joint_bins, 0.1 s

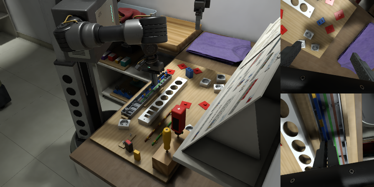R joints 102 6 -114 126 -70 -8 138, 393 -93 836, 11 -4 -99, -93 35 -12, 4. L joints 128 5 -121 76 -74 43 156, 578 111 1088, 0 0 -100, 0 100 0, 110. Torso joints 673. Base. Camera 664 -1133 1659, -25 73 -64, 96 27 -7

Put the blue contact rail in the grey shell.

124 128 126 127 128 124 127 0 128 128 128 128 128 128 128 255 128 128 128 128
